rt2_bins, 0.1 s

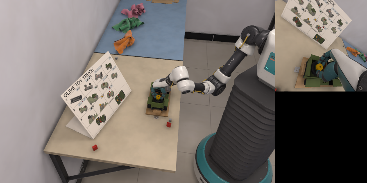R 496 -355 890, 0 1 -100, 42 -91 -1, 19, tips 13 29 124, 23 63 125, 6 62 124, -9 40 61, -21 40 55. Base. Camera 1146 374 1877, -41 -59 -70, -82 58 -1

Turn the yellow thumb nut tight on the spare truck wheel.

0 128 128 128 128 128 128 194 128 126 128 128 129 128 128 130 128 128 128 128 128 128 128 128 128 128
